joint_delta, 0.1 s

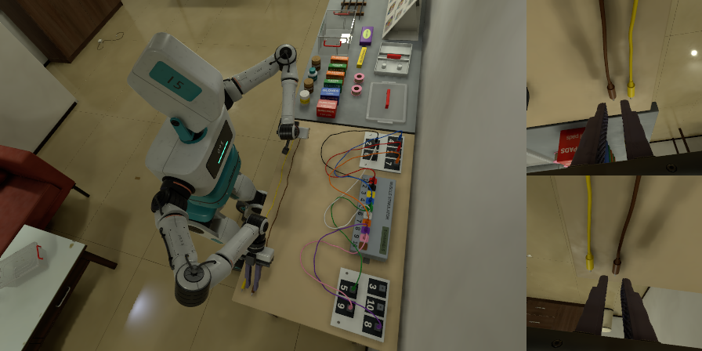R joints 113 46 -137 130 -102 97 -7, 321 -378 46, -3 -65 -76, 100 -5 0, 20. L joints 104 44 -125 127 -104 104 -9, 340 349 46, 1 65 -76, -100 2 1, 20. Torso joints 310. Base. Camera 594 -500 1129, -28 45 -85, 95 28 -17

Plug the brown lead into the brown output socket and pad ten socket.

R490497499495493494504500 L493500497497489493502500 B500500500
